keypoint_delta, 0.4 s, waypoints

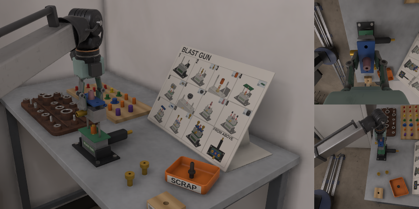R -186 358 902, 0 100 2, 79 -2 61, 40. Camera 522, 0 37 93, 100 -1 0

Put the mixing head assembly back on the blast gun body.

R500510496508500510492500498
